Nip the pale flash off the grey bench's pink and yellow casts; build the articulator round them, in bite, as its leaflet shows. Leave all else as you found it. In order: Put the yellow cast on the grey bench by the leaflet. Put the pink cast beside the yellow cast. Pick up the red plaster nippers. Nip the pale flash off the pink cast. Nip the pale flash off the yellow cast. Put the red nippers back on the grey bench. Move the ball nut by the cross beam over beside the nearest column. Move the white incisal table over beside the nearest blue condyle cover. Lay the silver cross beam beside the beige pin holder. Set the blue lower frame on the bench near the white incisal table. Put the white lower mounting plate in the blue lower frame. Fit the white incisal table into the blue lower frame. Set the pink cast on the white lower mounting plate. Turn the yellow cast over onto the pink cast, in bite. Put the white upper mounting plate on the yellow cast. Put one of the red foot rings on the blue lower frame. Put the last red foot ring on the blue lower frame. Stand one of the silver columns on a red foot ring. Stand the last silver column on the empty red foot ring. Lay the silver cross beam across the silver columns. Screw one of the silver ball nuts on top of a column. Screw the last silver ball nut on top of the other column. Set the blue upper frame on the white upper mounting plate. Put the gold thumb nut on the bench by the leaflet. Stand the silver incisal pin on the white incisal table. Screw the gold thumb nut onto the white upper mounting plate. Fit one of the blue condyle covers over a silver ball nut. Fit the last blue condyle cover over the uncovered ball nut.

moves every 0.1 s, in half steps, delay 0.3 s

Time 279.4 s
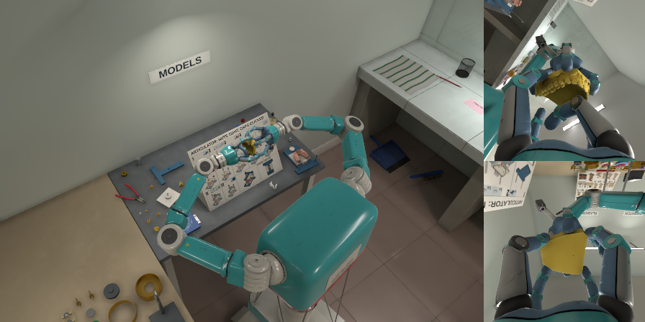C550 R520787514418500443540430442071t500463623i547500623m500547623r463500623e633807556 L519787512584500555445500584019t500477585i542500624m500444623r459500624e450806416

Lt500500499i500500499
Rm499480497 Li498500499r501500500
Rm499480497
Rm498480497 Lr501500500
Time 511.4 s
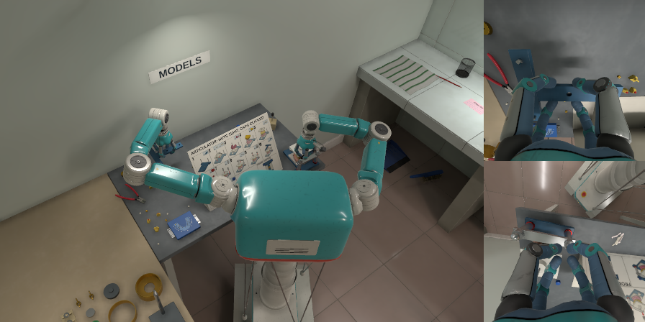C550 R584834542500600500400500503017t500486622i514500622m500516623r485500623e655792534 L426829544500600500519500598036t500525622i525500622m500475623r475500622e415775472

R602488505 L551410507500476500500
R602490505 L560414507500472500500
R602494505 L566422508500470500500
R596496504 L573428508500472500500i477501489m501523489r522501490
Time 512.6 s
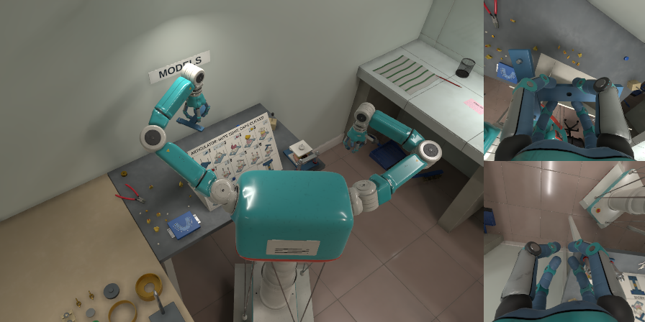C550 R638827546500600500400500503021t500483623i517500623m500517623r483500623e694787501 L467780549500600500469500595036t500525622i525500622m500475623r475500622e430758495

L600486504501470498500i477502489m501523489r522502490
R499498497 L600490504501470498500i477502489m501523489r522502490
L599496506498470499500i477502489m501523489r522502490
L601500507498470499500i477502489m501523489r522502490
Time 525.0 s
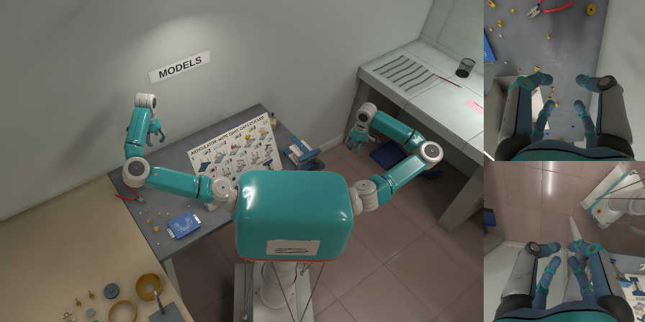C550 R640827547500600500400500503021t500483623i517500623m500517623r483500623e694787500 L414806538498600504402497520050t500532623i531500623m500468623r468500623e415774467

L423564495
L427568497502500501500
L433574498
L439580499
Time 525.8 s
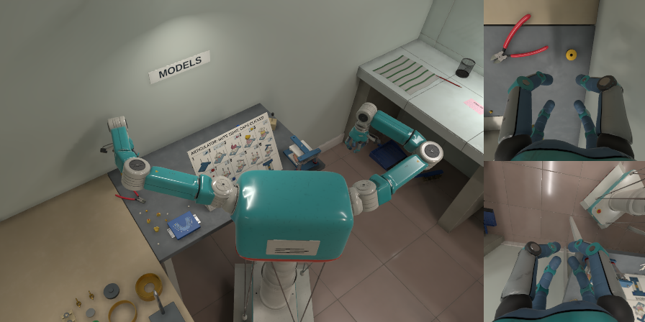C550 R640827547500600500400500503021t500483623i517500623m500517623r483500623e694787500 L382837537497600505402496519050t500532623i531500623m500468623r468500623e414777467

L496526500
L498514499
L500504500
hold
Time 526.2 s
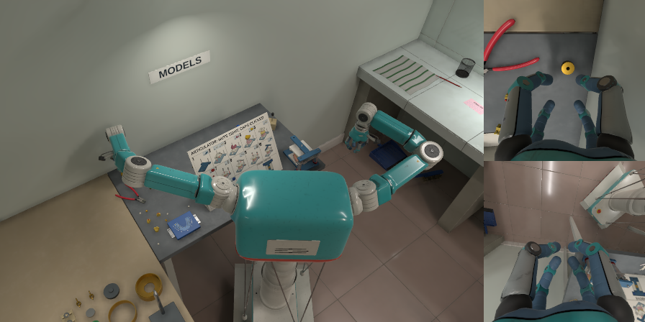C550 R640827547500600500400500503021t500483623i517500623m500517623r483500623e694787500 L378848537497600506402496518050t500532623i531500623m500468623r468500623e414779471

hold
hold
hold
hold
hold
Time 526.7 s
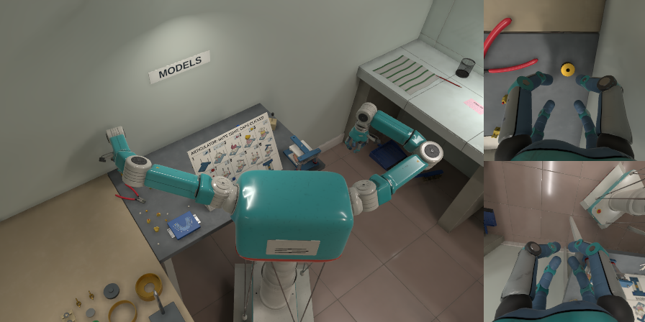C550 R640827547500600500400500503021t500483623i517500623m500517623r483500623e694787500 L378850537497600506402495518050t500532623i531500623m500468623r468500623e414779472

hold
L500498500
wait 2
L490504497
L480514496
L477526497499500502500
L483534498
L489538499
L493538501
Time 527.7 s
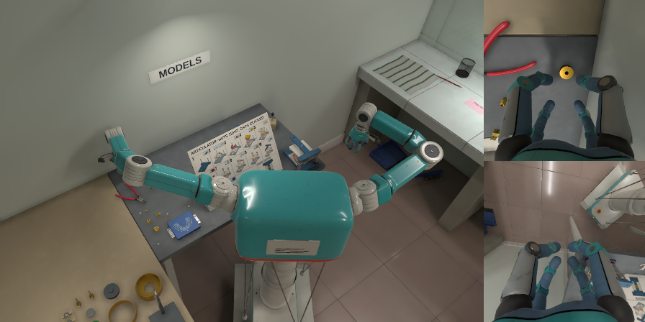C550 R640827547500600500400500503021t500483623i517500623m500517623r483500623e694787500 L376851537497600506402496518050t500532623i531500623m500468623r468500623e414780474

L497532501
L500524500
L498516499
L498510499
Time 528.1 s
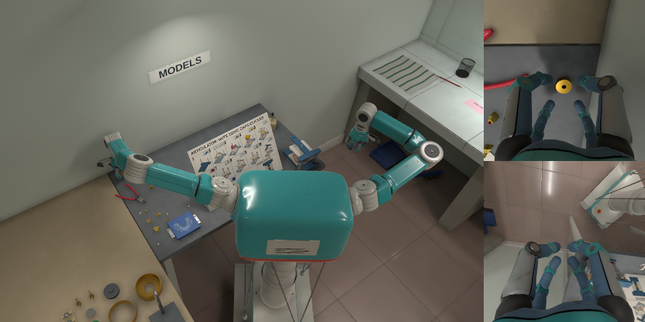C550 R640827547500600500400500503021t500483623i517500623m500517623r483500623e694787500 L373860537496600506402495518050t500532623i531500623m500468623r468500623e414782478

L500506500
hold
hold
L498504499i500500501
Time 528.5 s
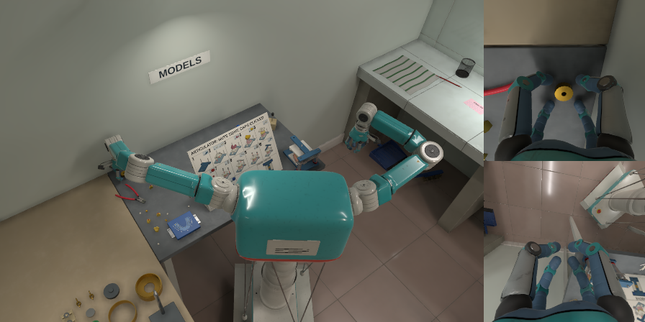C550 R640827546500600500400500503021t500483623i517500623m500517623r483500623e694787500 L373864537496600506402495518050t500532623i531500623m500468623r468500623e414783479

L498502499
hold
Li501500501
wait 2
Lt500496500i495500500m500505500r505500500
hold
Lt500496500i495500500r505500500
Lt500496500i495500500m500505500r505500500
Lt500496500i495500500r505500500
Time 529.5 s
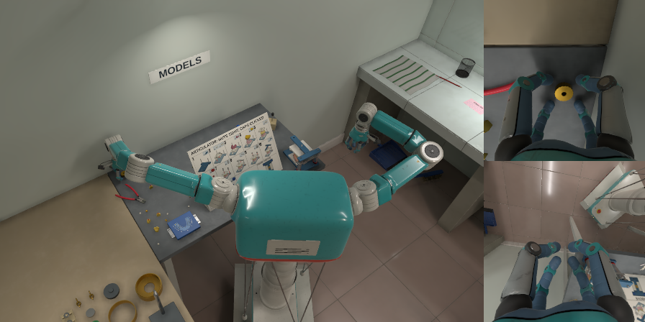C550 R640827546500600500400500503021t500483623i517500623m500517623r483500623e694787500 L373864537496600505402495518049t500531623i531500623m500468623r469500623e414784479

Lt500496500i495500500m500504500r505500500
Lt500496500i495500500m500504500r505500500
Lt500496500i495500500m500504500r505500500
Lt500496500i495500500m500504500r505500500
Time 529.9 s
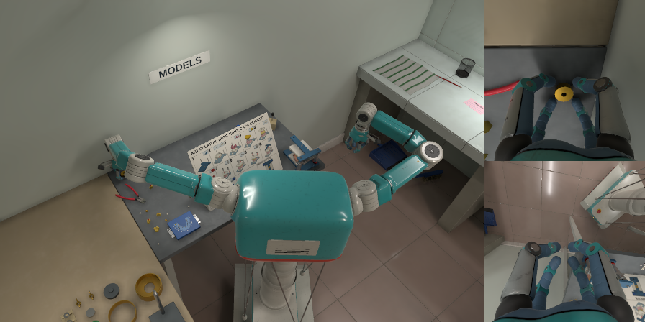C550 R640827546500600500400500503021t500483623i517500623m500517623r483500623e694787500 L372864537496600505402495518038t500525623i526500623m500474623r475500623e414784479

Lt500496500i495500500m500504500r505500500
Lt500496500i495500500m500504500r505500500
Lt500496500i500500501m500504500r500500499
Lt500501500i501500500m500504500r500500499
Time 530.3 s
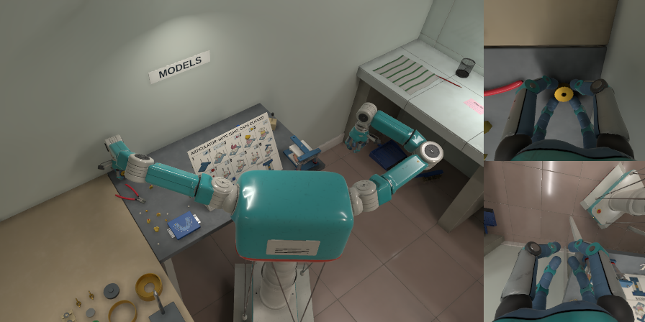C550 R640827546500600500400500503021t500483623i517500623m500517623r483500623e694787500 L372864537496600505402495518029t500520623i521500623m500477623r481500623e414784479

Lt500498499i495500498m500504498r507500497
Lt500493496i488500495m500510495r514500494
Lt500488495i482500492m500515493r519500492
Lt500489495r518500492
L502500501m500515493
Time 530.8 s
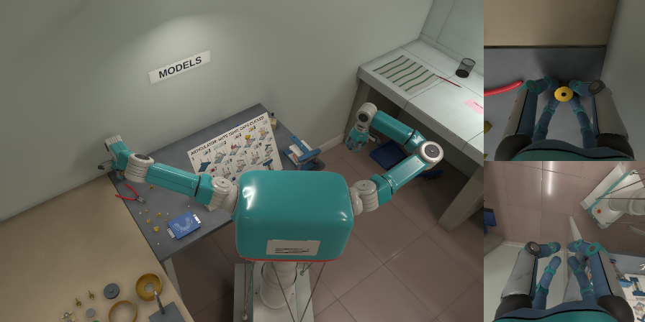C550 R640827547500600500400500503021t500483623i517500623m500517623r483500623e694787500 L372864537496600505402495518024t500518623i520500623m500481623r482500623e414784479

hold
Lr517500491
hold
Rt500496500i504500500m500504500r496500500 L502492501
L503478499
L505456498
Rt500499500 L512438499
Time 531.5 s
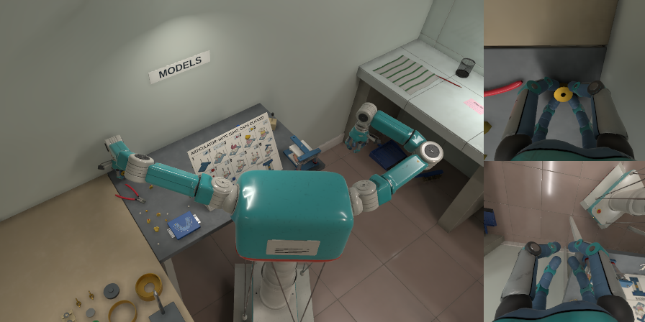C550 R640827546500600500400500503021t500483623i517500623m500517623r483500623e694787500 L372864537496600506402495518022t500517622i519500623m500481622r483500623e414784479

L524424502
L537412504
L547408505
L555412507
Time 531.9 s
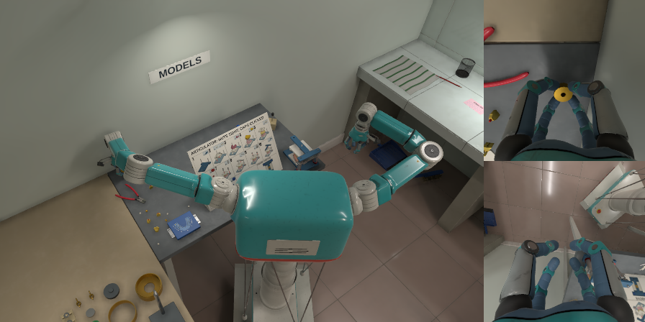C550 R640827547500600500400500503028t500479623i521500623m500521623r480500623e694787500 L374856537496600506402495518022t500517622i519500623m500481622r483500623e414781476

L561416508
L566420508
L571424507
L576428507
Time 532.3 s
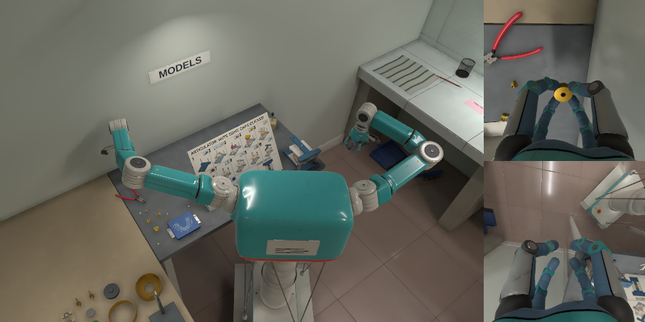C550 R640827547500600500400500503028t500479623i521500623m500521623r480500623e694787500 L383837539495600506402494518022t500517622i519500623m500481622r483500623e414777469

L579432506
L581436505
L584438504
L587440504
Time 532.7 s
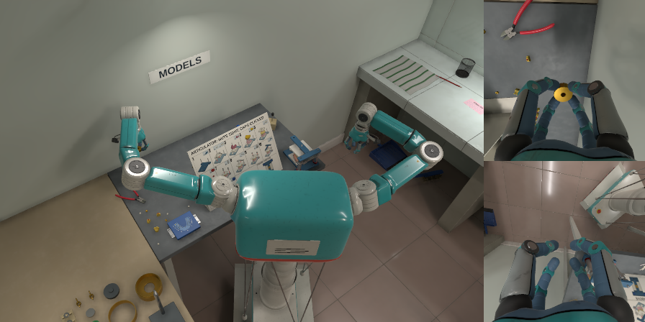C550 R640827547500600500400500503028t500479623i521500623m500521623r480500623e694787500 L399821541495600506402494518022t500517622i519500623m500481622r483500623e415776466

L588444502
L589448500
L591450499499504497500
L594452498499508497500e512478532
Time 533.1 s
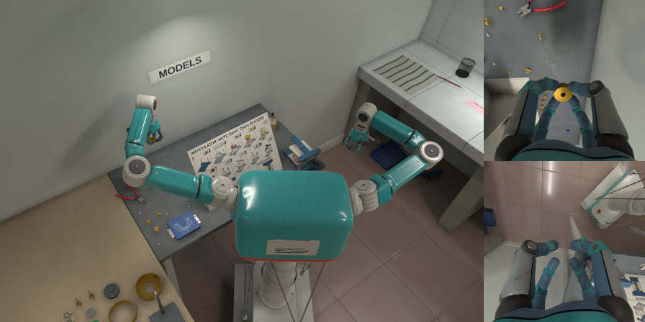C550 R640827547500600500400500503028t500479623i521500623m500521623r480500623e694787500 L417807542495600506402494518022t500517622i519500623m500481622r483500623e415774468

L595456497500512500500
L596458495500516500500
L596464495498518499500
L597466493499518497500
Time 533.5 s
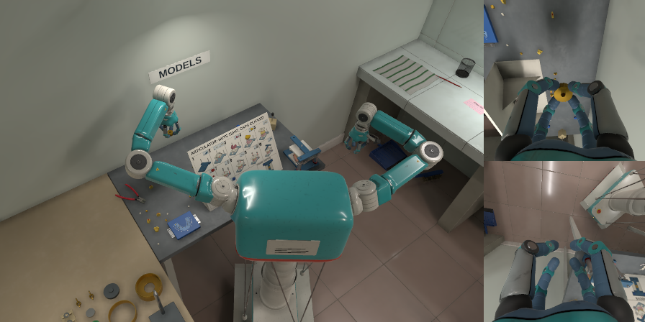C550 R640827547500600500400500503028t500479623i521500623m500521623r480500623e694787500 L437797542496600506402495521022t500517622i519500623m500481622r483500623e417771475

L600468492501518498500
L601472491501518498500
R498498504 L601478489500518500500
R495496513 L600482488500520500500e538466543
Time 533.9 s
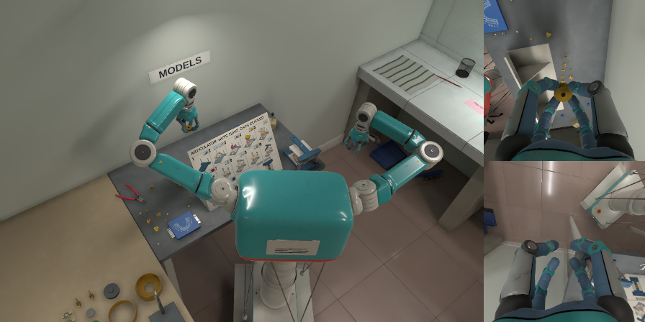C550 R640827547500600500400500503028t500479623i521500623m500521623r480500623e694787500 L458789541497600506406495533022t500517622i519500623m500481622r483500623e421765483

R493496526 L601486486501520498500e542466541
R492496536 L602492484501518498500e545470543
R488496548 L602498484498518499500e551472545
R485496558 L602502484498518499500
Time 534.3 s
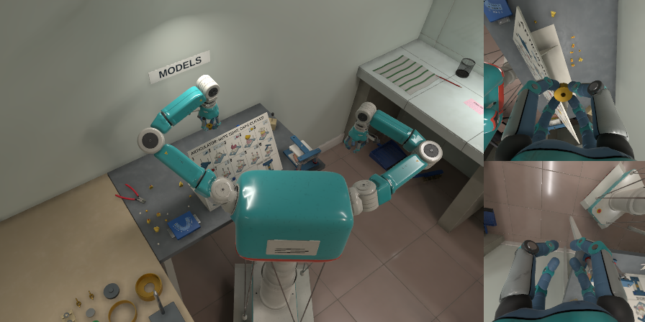C550 R639827548500600500400500503028t500479623i521500623m500521623r480500623e693787501 L480785538497600506411495546022t500517622i519500623m500481622r483500623e429759493

R482496563 L601510482501518498500
R482494563 L599516481501518498500
R482494563 L597522480501518498500
R482496563 L596530481501518498500
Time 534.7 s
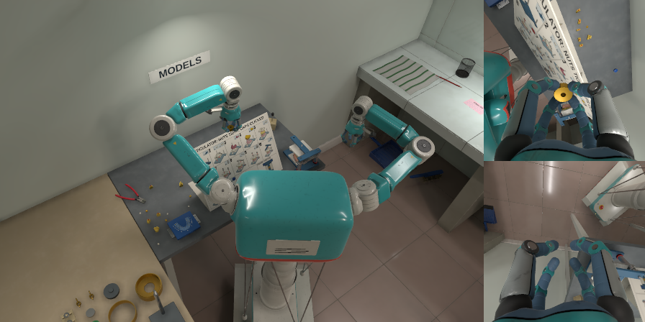C550 R637827558500600500400500503028t500479623i521500623m500521623r480500623e688789509 L503785535499600506419495558022t500517622i519500623m500481622r483500623e440752503

R481496565 L592540481501518498500
R479496564 L587548478500520500500
R478496561 L579558479500520500500
R480496562 L571568482503518499500e562508533
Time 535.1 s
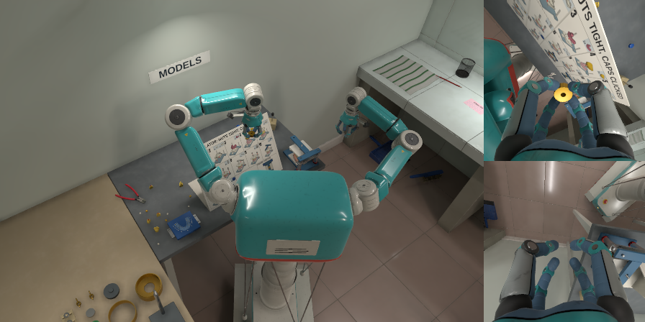C550 R633826573500600500400500503028t500479623i521500623m500521623r480500623e679790519 L524790531500600507427495569022t500517622i519500623m500481622r483500623e454749513

R478494563 L560576482503516499500m501515493r516500492e556514530
R478496563502498501500 L549584485501512498500m501515493e551522532
R480496558 L535584489500506500500m501515493
R481496551 L522576494m501515493
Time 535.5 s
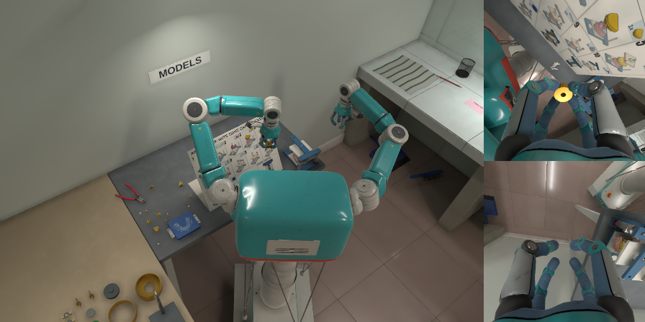C550 R628826587500600500400500503028t500479623i521500623m500521623r480500623e667790528 L542803527501600507438495578022t500517622i519500623m500481622r483500623e468750521

R484496539500502500500 L509562496m501515493
R488496527 L502546496m501515493
R492498519 L501530498m501515493
R497498510 L501516498m501515493
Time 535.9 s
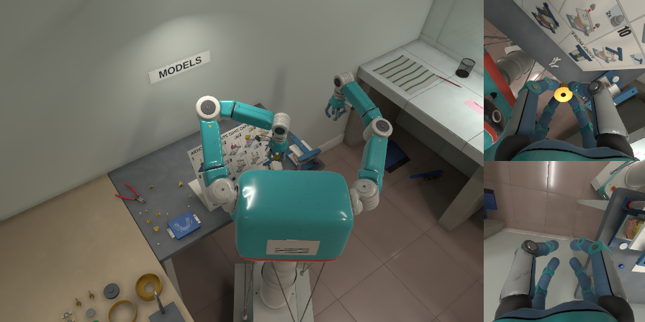C550 R624826600500600500400500502028t500479623i521500623m500521623r480500623e651788535 L550822525501600507443495582022t500517622i519500623m500481622r483500623e478755528

R498496504 L499506497m501515493
L499500497m501515493
Lm502515493
Lm502515493
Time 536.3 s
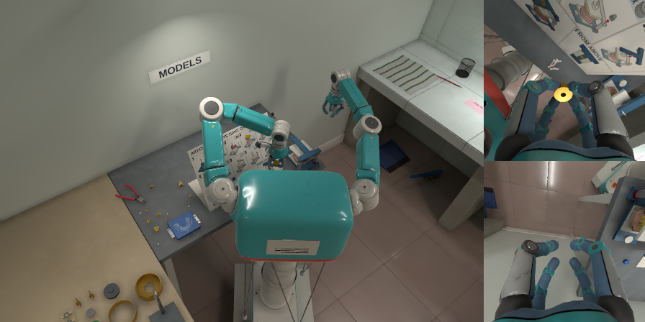C550 R622826605500600500400500503028t500479623i521500623m500521623r480500623e642787537 L551830525501600507443495582022t500517622i519500623m500481622r483500623e480758530

Lm502515493
Lm502515493 B500500503
Lm502515493 B500500513
Lm502515493 B500500529
R496496498500498500500 Lm502515493 B500501544
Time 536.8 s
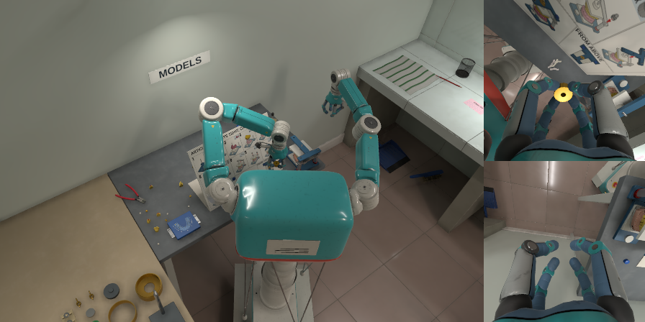C550 R622826605500600500400500503028t500479623i521500623m500521623r480500623e642787537 L550830525501600507443495582022t500517622i519500623m500481622r483500623e480758530

Lm502515493 B500502555
R497498501 L498498499m502515493 B500504563
R497500501 Lm502515493 B500506568
L498498499m502515493 B500509569
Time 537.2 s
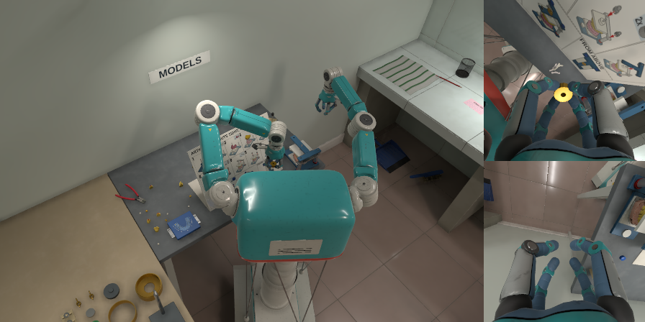C550 R611825609500600500400500495028t500479623i521500623m500521623r480500623e636787543 L546830524501600508437495577022t500517622i519500623m500481622r483500623e475758524

Lm502515493 B500511567
Lm502515493 B500514560
Lm502515493 B499517550
Lm502515493 B497519537
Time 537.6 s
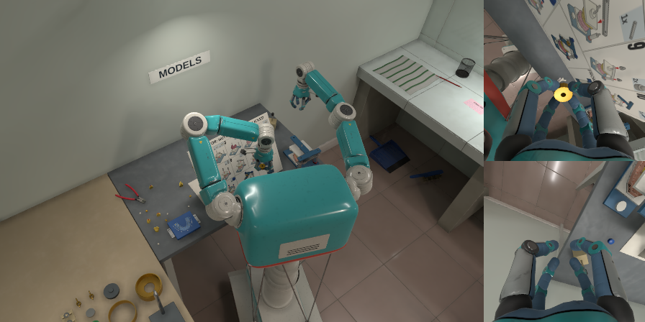C550 R579826617500600500403500474028t500479623i521500623m500521623r480500623e616787557 L533830520499600508422495563022t500517622i519500623m500481622r483500623e464758506

Li483501492m502515493 B496521528
R505494496 Lm502515493 B496522520
Lm502515493
R503498499 Lm502515493
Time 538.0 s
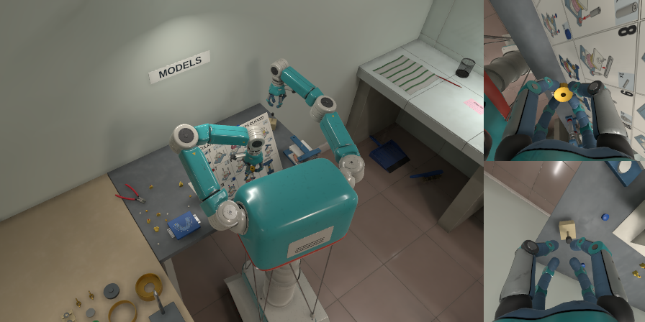C550 R553826621500600500409500459028t500479623i521500623m500521623r480500623e600787567 L523830517498600507413495549022t500517622i519500623m500481622r483500623e457758492

Lm502515493
Lm502515493
R501498498 Lm502515493
Lm502515493
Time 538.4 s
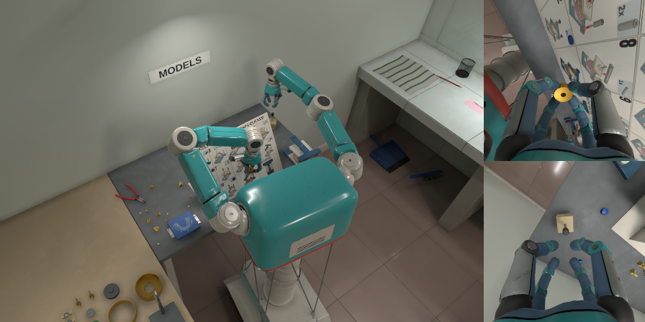C550 R548826620500600500410500456028t500479623i521500623m500521623r480500623e597787569 L522830516498600507412495547022t500517622i519500623m500481622r483500623e456758489

Lm502515493
Lm502515493
Lm502515493
Lm502515493
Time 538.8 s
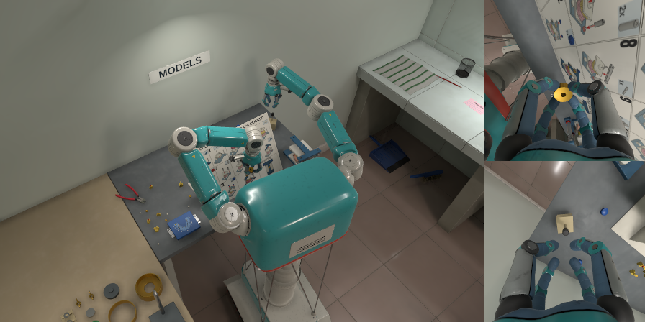C550 R548826620500600500410500456028t500479623i521500623m500521623r480500623e597787569 L522830516498600507412495546022t500517622i519500623m500481622r483500623e456758489

L504500497m502515493r516501493 B500500500
L509506491m502515493
L517516486500498500500m502515493
L524524477m502515493r516501492
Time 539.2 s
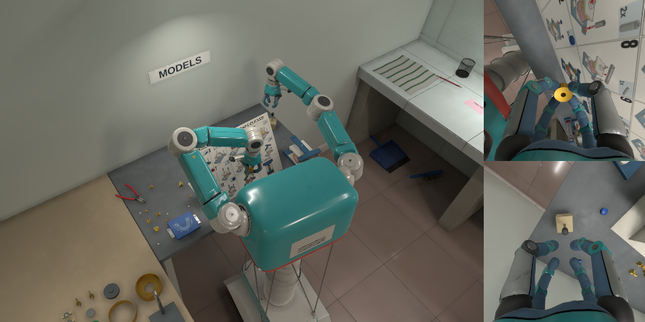C550 R548826620500600500410500456028t500479623i521500623m500521623r480500623e597787569 L522830516498600507412495546022t500517622i519500623m500481622r483500623e456758489

L527534476m502515493
L524548481500498500500m502515493
L520558484501496498500m502515493
L517560484m502515493r516501492
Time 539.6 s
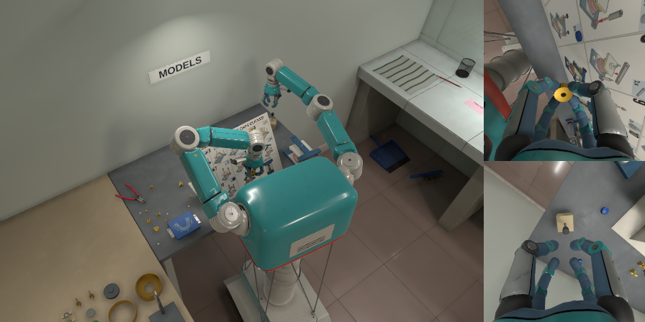C550 R548826620500600500410500456028t500479623i521500623m500521623r480500623e597787569 L525834513498600507411495546022t500517622i519500623m500481622r483500624e459759491

L514562487500498500500m502515493r516501492
L508564493m502515493r516501492
L504558497i483501492m502515493r516501492
L502546496i483501492m502515493r516501492
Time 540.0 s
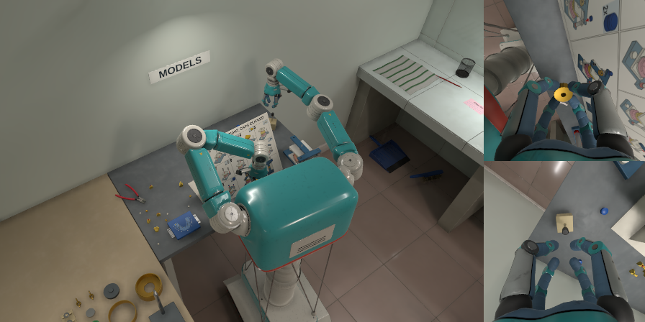C550 R548826620500600500410500456028t500479623i521500623m500521623r480500623e597787569 L529846509498600507410495544022t500517622i519500623m500481622r483500624e464764497

L502534496i483501492m502515493r516501492
L501524498i483501492m502515493r516501492
L500516500i483501492m502515493r516501492
L500508500i483501492m502515493r516501492
